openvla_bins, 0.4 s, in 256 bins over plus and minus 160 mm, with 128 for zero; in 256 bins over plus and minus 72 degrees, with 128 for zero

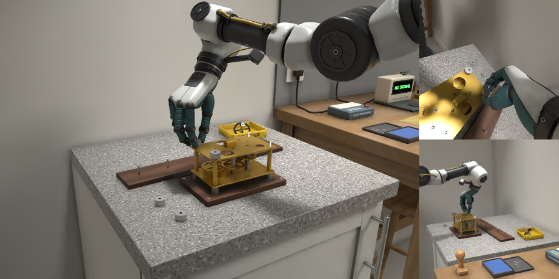R -28 -1 779, 0 95 32, -63 25 -73, 15, tips 15 31 124, 24 60 125, 6 60 126, -10 40 66, -22 39 59. Base. Camera 1227, 0 -95 -32

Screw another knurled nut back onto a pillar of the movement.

129 128 127 128 175 144 0 129 135 126 127 126 127 128 124 126 128 128 126 129 129 126 128 128 128
